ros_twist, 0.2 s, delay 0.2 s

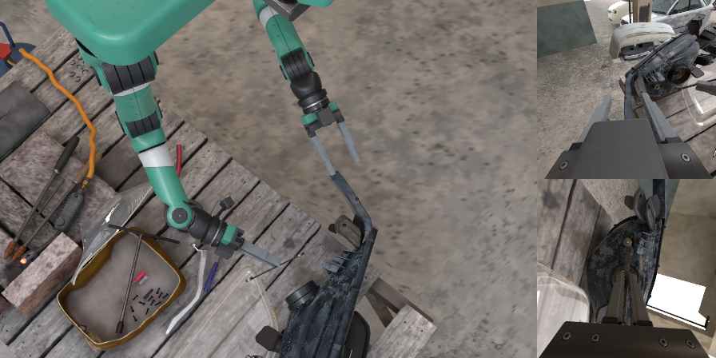R 341 -164 954, 87 36 -34, 28 20 94, 8. L 312 89 1052, 84 -24 -48, -28 -96 -1, 55. Base. Camera 650 -521 2559, -26 28 -92, 72 70 1

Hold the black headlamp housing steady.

right_twist: {linear: {x: 0.037, y: 0.008, z: -0.030}, angular: {x: 0.09, y: 0.07, z: -0.05}}
right_gripper: {position: 0.000}
left_twist: {linear: {x: 0.040, y: -0.007, z: -0.113}, angular: {x: 0.07, y: 0.25, z: -0.08}}
left_gripper: {position: 0.050}
cmd_vel: {linear: {x: 0.000, y: 0.000}, angular: {z: 0.00}}
